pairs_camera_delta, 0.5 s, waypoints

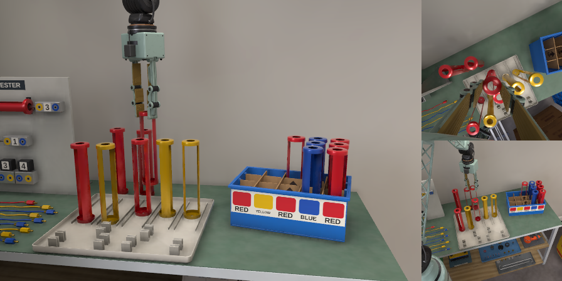R -209 -98 1281, 1 98 22, 74 14 -66, 52. Base. Camera 1311, -1 -98 -22

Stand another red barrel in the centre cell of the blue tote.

position x=+67 y=-74 z=-16 rotation rx=+0.1 ry=+3.2 rz=+0.7 grip=-6 | base forward=+0 left=+0 turn_left=+0.0
